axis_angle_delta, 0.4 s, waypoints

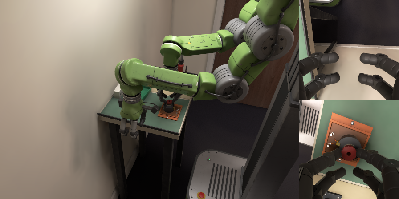R 380 61 61, 0 0 -100, 93 37 0, 21, tips 18 -18 147, 18 18 147, -18 14 145, -18 -14 145. L 435 325 100, 0 0 -100, -4 100 0, 31, tips 18 23 131, 18 -23 131, -18 -22 130, -18 23 130. Base. Camera 168 885 761, 27 -72 -64, -94 -34 0

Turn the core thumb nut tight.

right position: 0.6 0.4 0.0; rotation: 0.00 0.01 1.00 22.5; gripper: 2.4; thumb: 0.0 -0.2 0.0; index: 0.0 0.1 0.0; middle: 0.0 0.0 -0.1; ring: 0.0 0.0 -0.1
left position: 0.0 0.0 0.0; gripper: 3.0; thumb: 0.0 0.0 0.0; index: 0.0 -0.1 0.0; middle: 0.0 0.0 0.0; ring: 0.0 0.0 0.0
base: 0.0 0.0 0.0
